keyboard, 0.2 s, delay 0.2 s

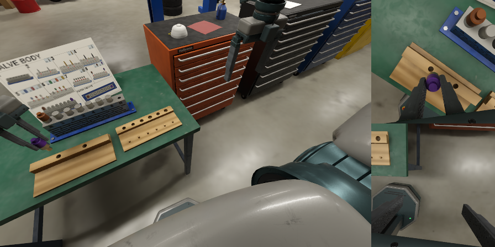R 211 294 447, 0 100 0, 92 0 39, 128. L -522 437 239, 0 100 0, 29 0 96, 29. Base. Camera 582, 0 80 60, 100 0 0

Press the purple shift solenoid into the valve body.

L> d27 r20 w28 x28
